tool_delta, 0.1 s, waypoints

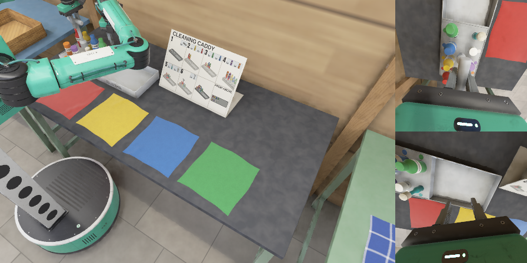R -399 789 1168, 0 100 0, 99 0 -12, 48. L -634 773 1304, -1 100 0, -54 0 -84, 21. Base. Camera 1008, 0 79 61, 100 0 0

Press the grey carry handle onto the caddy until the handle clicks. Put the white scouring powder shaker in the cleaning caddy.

R500500500500500500499 L500500501500501500479 B500500500
